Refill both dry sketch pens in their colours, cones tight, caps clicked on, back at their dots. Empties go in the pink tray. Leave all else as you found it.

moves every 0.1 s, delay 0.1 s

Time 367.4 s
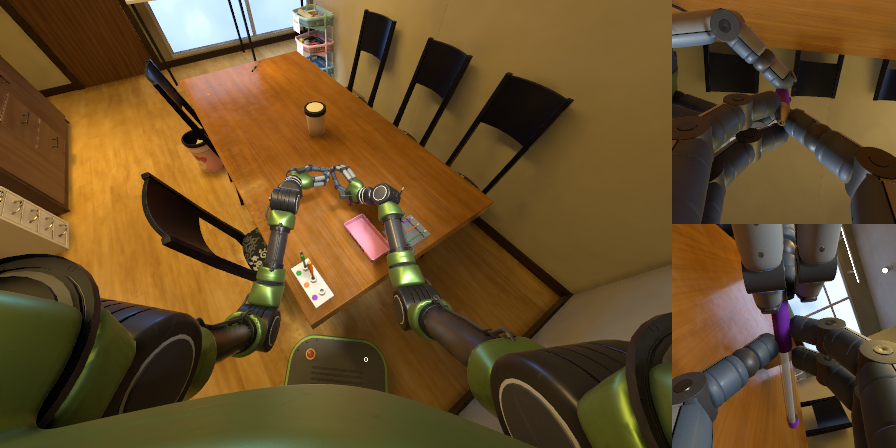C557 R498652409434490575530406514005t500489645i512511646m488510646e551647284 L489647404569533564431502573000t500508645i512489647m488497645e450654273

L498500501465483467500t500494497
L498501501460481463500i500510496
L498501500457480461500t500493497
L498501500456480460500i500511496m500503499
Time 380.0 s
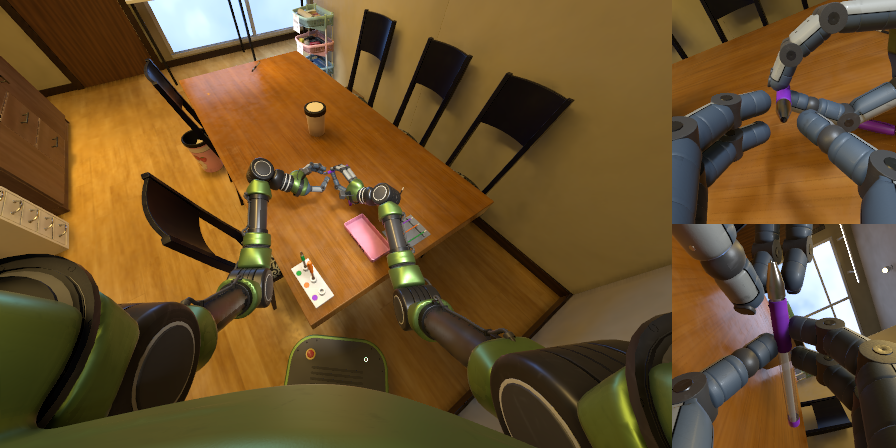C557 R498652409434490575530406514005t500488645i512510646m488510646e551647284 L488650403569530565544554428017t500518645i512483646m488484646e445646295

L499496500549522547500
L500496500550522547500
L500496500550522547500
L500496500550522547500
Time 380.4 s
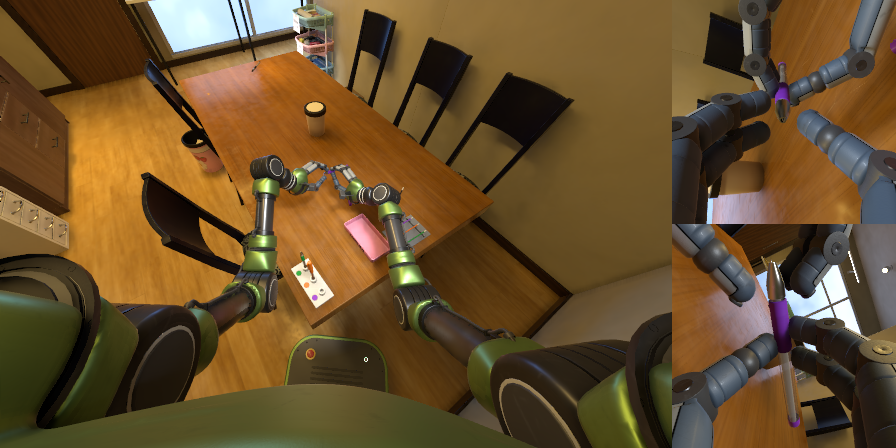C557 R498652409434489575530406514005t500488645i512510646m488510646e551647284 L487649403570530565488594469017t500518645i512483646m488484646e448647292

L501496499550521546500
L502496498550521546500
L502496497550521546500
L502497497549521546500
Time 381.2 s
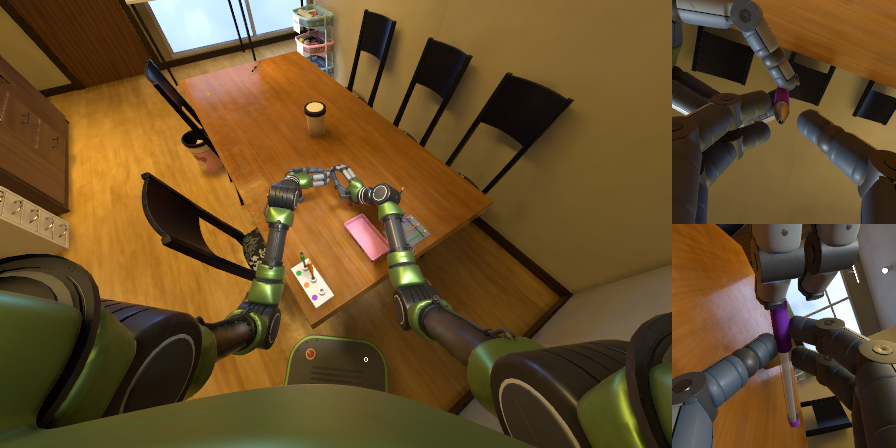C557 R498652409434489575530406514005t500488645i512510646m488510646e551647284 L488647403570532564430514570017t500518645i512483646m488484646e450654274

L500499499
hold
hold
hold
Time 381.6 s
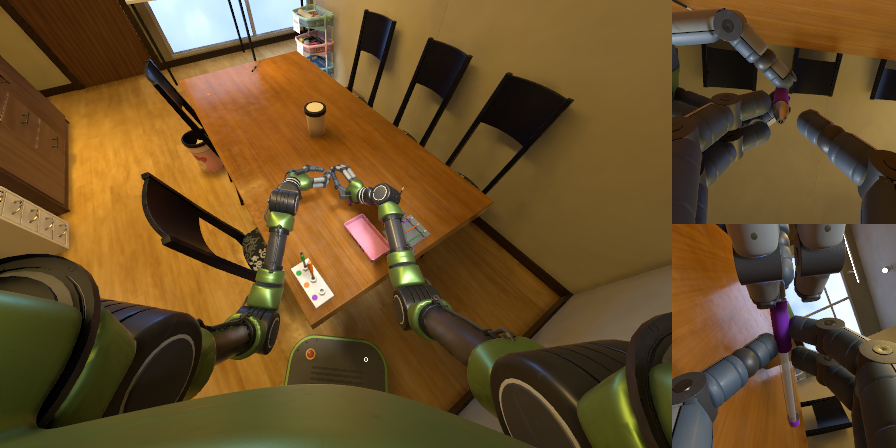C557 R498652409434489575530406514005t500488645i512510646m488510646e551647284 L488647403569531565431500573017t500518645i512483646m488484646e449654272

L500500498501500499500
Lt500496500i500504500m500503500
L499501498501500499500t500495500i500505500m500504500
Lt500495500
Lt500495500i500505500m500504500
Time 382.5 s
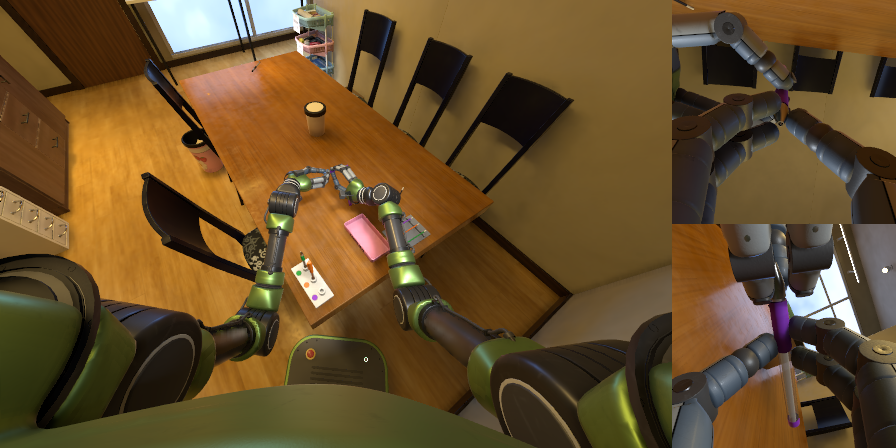C557 R498652409434489575530406514005t500488645i512510646m488510646e551647284 L488648403570529566431500573003t500510646i512489647m488490646e449655271

Li500500499m500504500
Lt500498499i500502499m500500499
Lt500493498i500504499m500501499
Lt500494498
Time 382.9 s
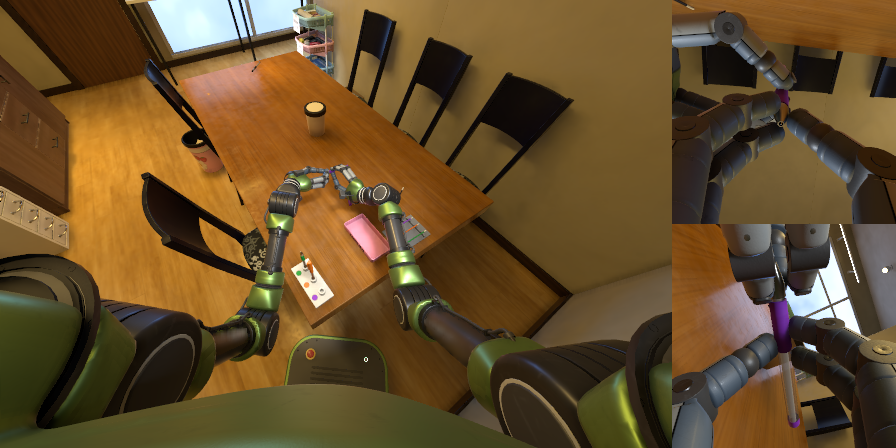C557 R498652409434489575530406514005t500488645i512510646m488510646e551647284 L488648403570529565431500573002t500510646i512489647m488494646e449655271

L501499499499499498500
L500499499492496491500t500498499i500505498
L500499500482492483500
L499499500470488472500
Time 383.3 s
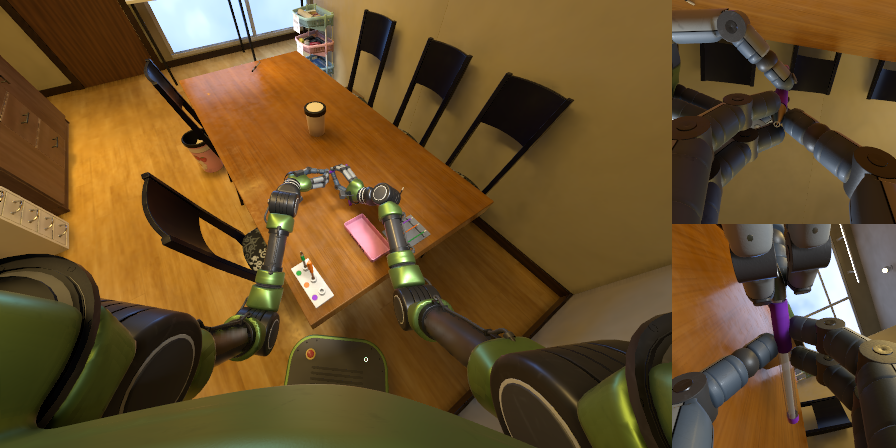C557 R498652409434489575530406514005t500488645i512510646m488510646e551647284 L488648403570529566430507571000t500508645i512489647m488494646e449655271

L499500500462484465500
L498501500457482460500
L498501500455481458500
L499501500454481457500
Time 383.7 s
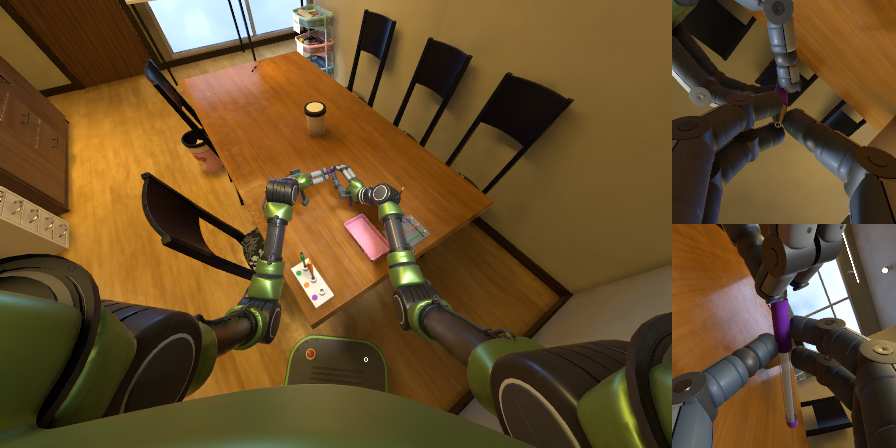C557 R498652409434489575531406514005t500488645i512511646m488510646e551646284 L488648403569528566434561544000t500508645i512491646m488494646e450653277

L499502499454482458500
L499502499454482458500
L499502498454482458500
L500502498454482457500t500496499
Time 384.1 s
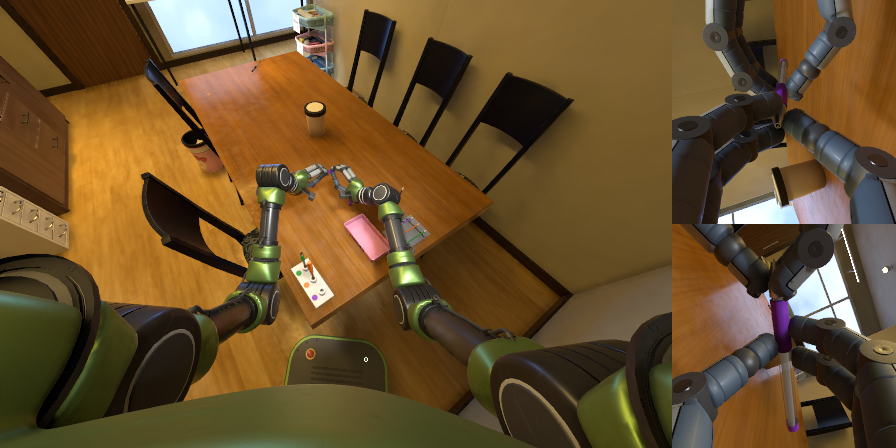C557 R498652409434490575530406514005t500488645i512511646m488510646e551646284 L487649403569528566471595490000t500508645i512491646m488494646e449650287

L500502497454482457500
L501501497454482457500
L501501497454482457500
L501501497454481457500
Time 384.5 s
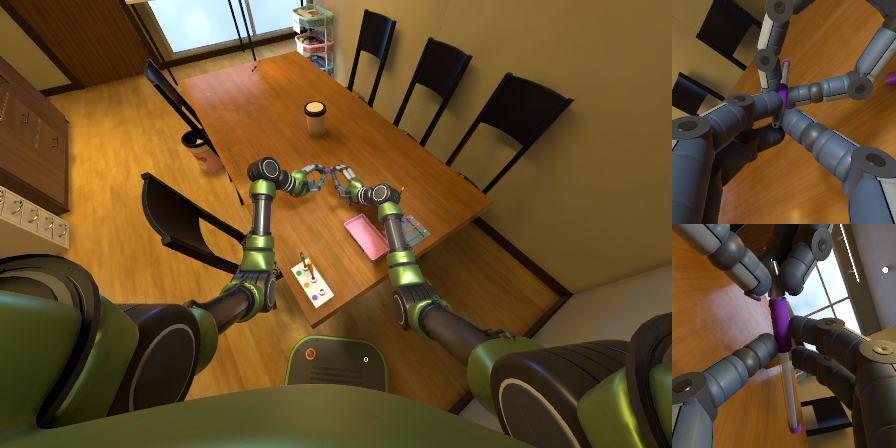C557 R498652409434490575530406514005t500488645i512510646m488510646e551647284 L488650402569529566523578442000t500507645i512490646m488494646e446647293

L501501497454481456500
L501500497454481456500
Ri500487494 L501500497454481456500
L502500497454481456500
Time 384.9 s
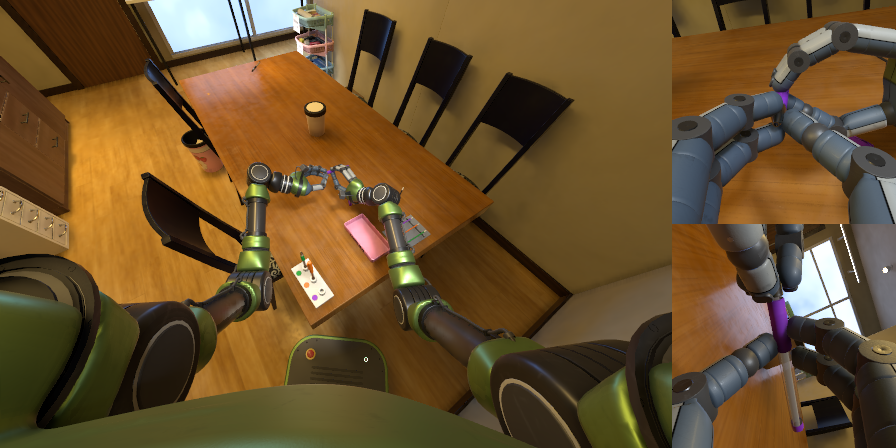C557 R498652409434490575530406514005t500488645i512510646m488510646e551647284 L488650401569529566564518425000t500507645i512490646m488494646e444647293

L502500498454481456500
L502499498454481456500
L501499498454480456500
L501498498454480457500
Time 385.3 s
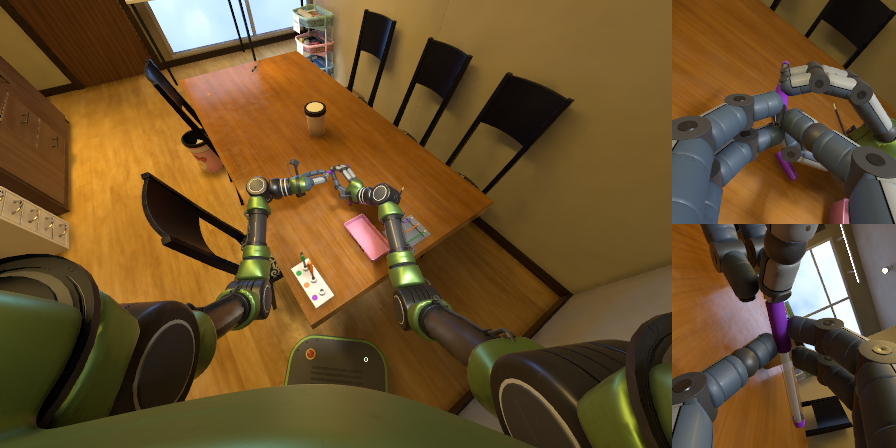C557 R498652409434490575530406513005t500488645i512510646m488511646e551647284 L489649401570529565569448449000t500507645i512490646m488494646e444649288

L501498499455480458500
L500498499460482462500
L500499499467485468500
L499500498479490479500
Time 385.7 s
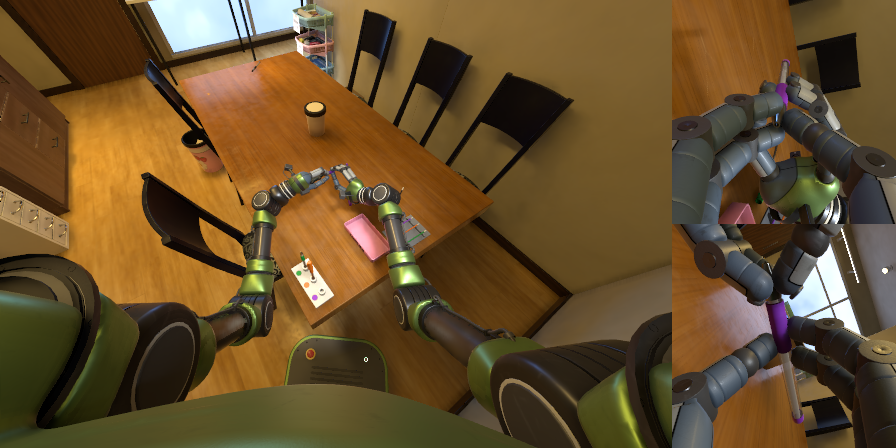C557 R498652409434489575530406513005t500488645i512509646m488511646e551647284 L489648401570530565540408499000t500507645i512490646m488494646e445652279

Ri500489495m500486494 L498499497
L496499495
L493497494
L491496491m500501500
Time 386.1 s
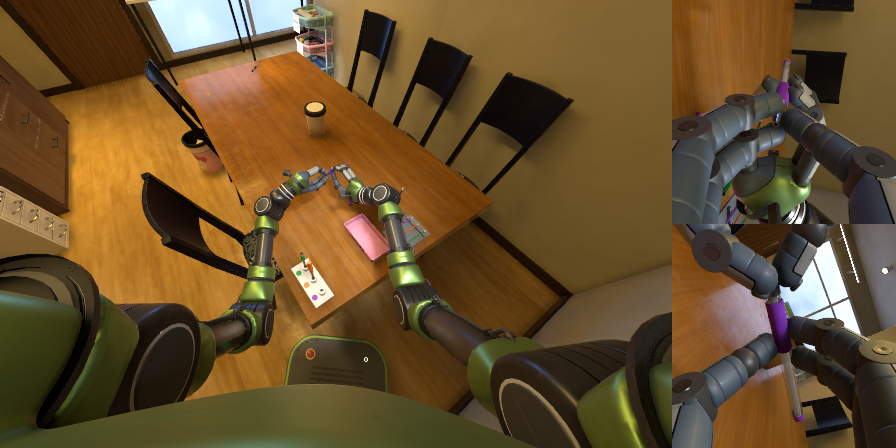C557 R498652409434489575530406513005t500488645i512509646m488511646e551647284 L488648400570529566527405513000t500507645i512491646m488494646e446654275

L490495490
L490495488
L489494489
L491496490
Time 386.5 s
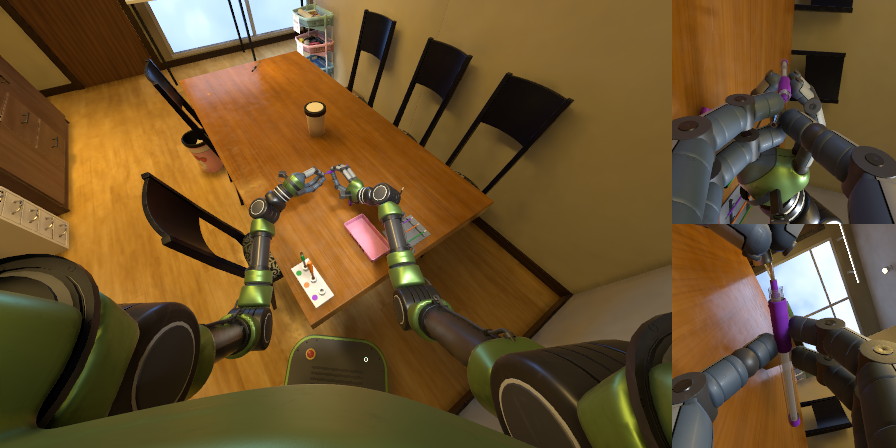C557 R498652409434489575530406513005t500488645i512510646m488510646e551647284 L485647397570529566527405513000t500506645i512491646m488494646e445654272

L493496492
hold
hold
L499499499
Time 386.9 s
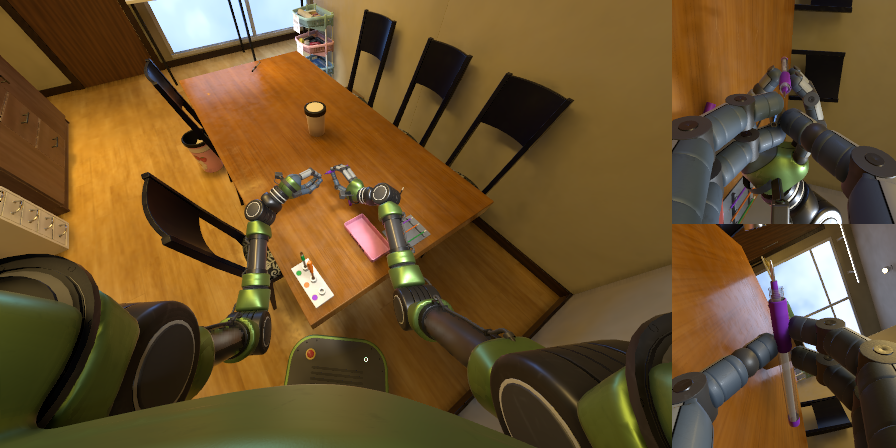C557 R498652409434489575530406514005t500488645i512510646m488510646e551646284 L483646395570529566527405513000t500506645i512491646m488494646e445655270

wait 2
R505496503498497496500 L502502500498502504500
R511492507497492491500 L505505501496505510500
R520487513494485482500 L510511503492510519500
R528484516492478475500 L513518505489514528500
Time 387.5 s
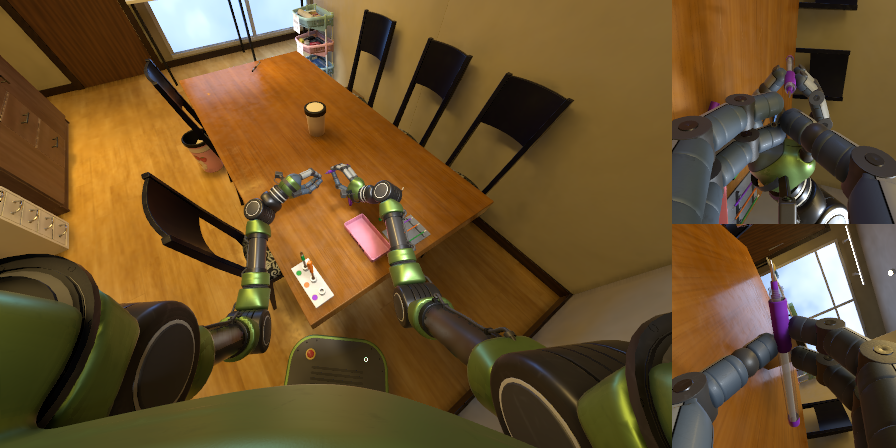C557 R499652410432493573526405516005t500488645i512510646m488510646e551645286 L483647395570533564531406514000t500506645i512491646m488494646e445655271

R533483514492473469500 L516523507486517534500
R534485509492469465500 L517526508484519538500
R532488501494468463500 L518527508483520540500
R530490493497467463500 L519528508483520541500
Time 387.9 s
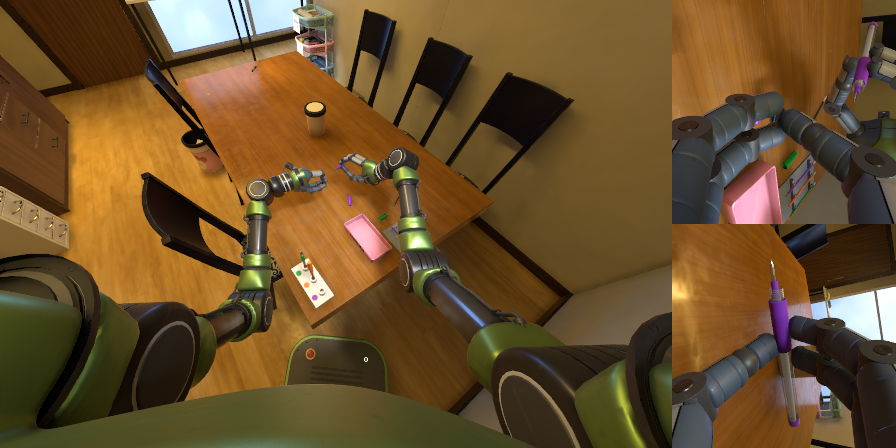C557 R507648414418518555495403525005t500488645i512510646m488510646e555632305 L487653397565559548559421518000t500506645i512491646m488494646e445651284

R526495485500467463500 L519528507483520541500t500498499i500502500
R523499477503468462500 L520527507484520540500m500501499
R519504469506469461500 L519525506485519538500t500498499
R516508461509471460500 L517524506486517534500
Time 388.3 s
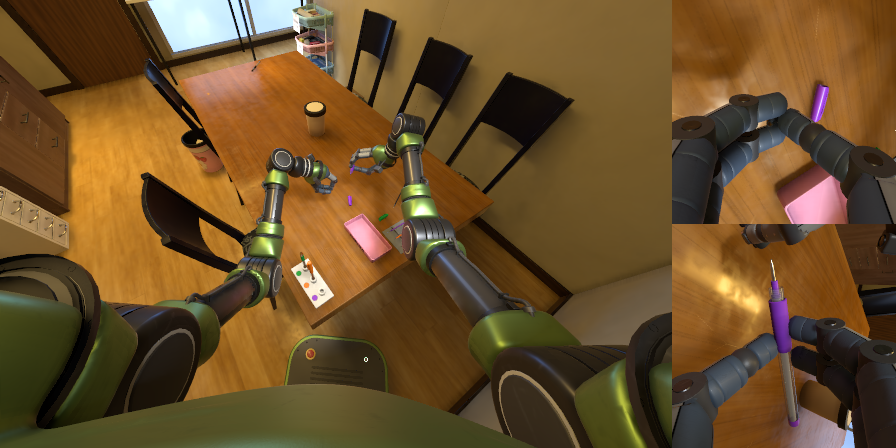C557 R519647413422559520443419514005t500488645i512510646m488510646e555619320 L495666403533593518593465509000t500505644i512494646m488494646e452641307

R512513453512473459500 L514522504489513527500
R509516446514475459500 L510520502492510520500
R506520440515477458500 L506520500496506512500
R503523435515480458500 L503519499
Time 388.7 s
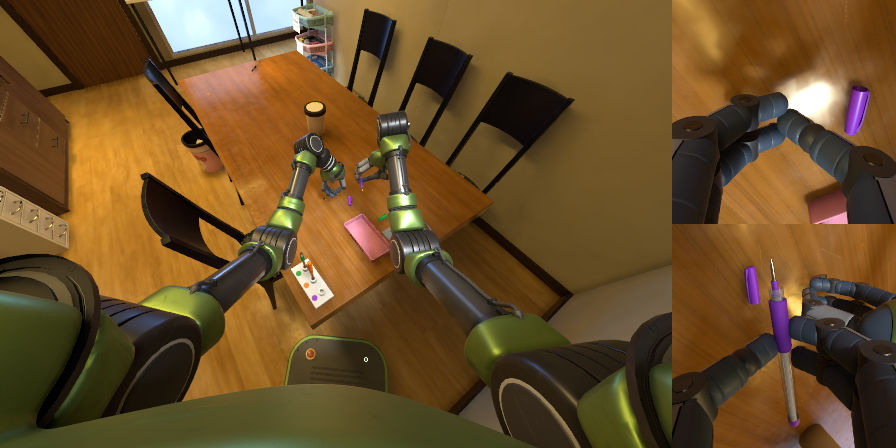C557 R525652399452587508413454483005t500488645i512510646m488510646e547627312 L499674404501600501600499495000t500504644i512494646m488494645e462628320

R501525432515483459500 L501517499500501502500
R500526431514486461500 L500514500
R499525435513488465500 L500509500t500499500
R498523442511491471500 L500506499
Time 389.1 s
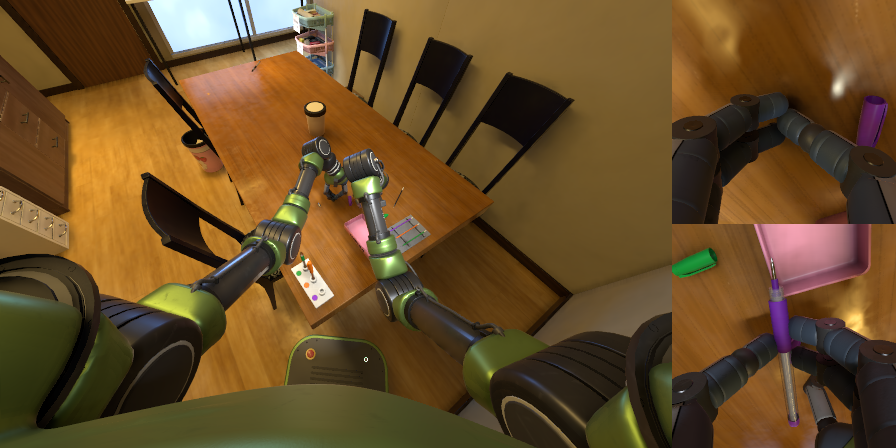C557 R527660378494598518408501461005t500488645i512510646m488510646e540644289 L500680404496600499600504492000t500504644i512494646m488494645e464626322

R498518456508493479500
R499512470505496486500
R499507483502498492500 Lt500503500i500498500m500498500
Lt500509501i500493501m500493501
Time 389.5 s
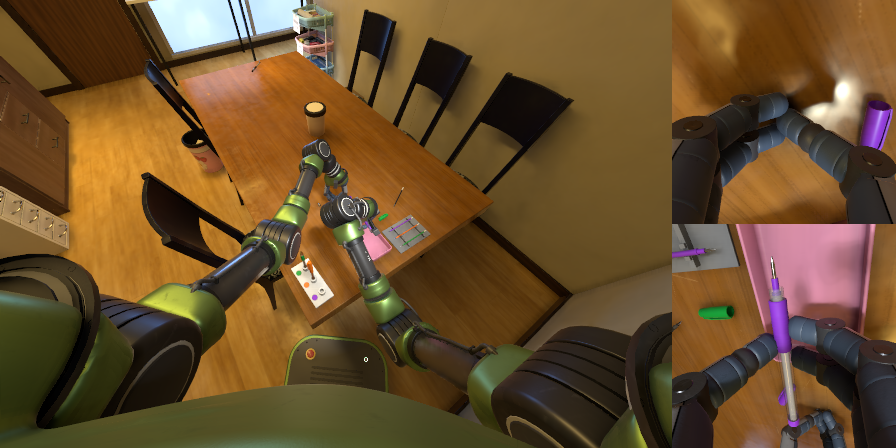C557 R526666360519594529417531454005t500488645i512510646m488510646e541652267 L499681401496600499600504493000t500504644i512494646m488494646e463626319

Lt500513501i500490501m500490501
Lt500513502i500490501m500491501
Lt500512502i500491501
Lt500510502i500494500
